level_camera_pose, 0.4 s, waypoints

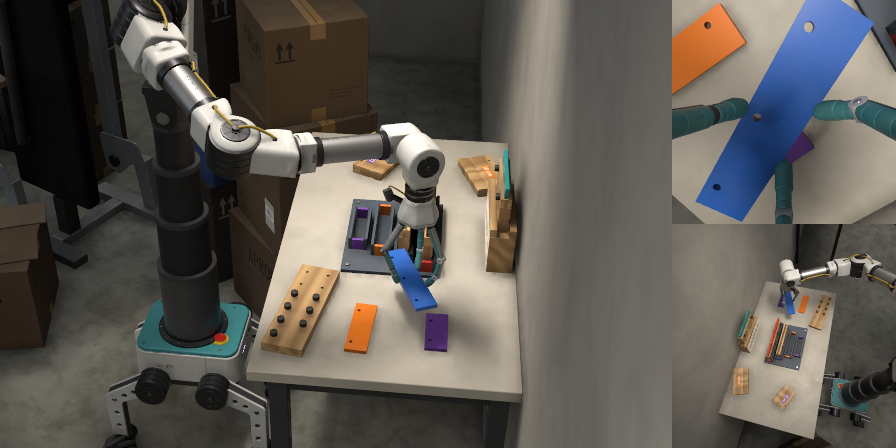R 169 1277 1650, 0 100 0, 96 0 28, 57, tips 0 -39 199, 29 17 199, -29 16 199. Base. Camera 1381, 0 57 82, 100 0 0
R542819663500600500596500528057t500500500i500500500m500500500 B500500500

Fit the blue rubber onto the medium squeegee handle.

R541808679500600500554499584042t500518497i492486497m508487497
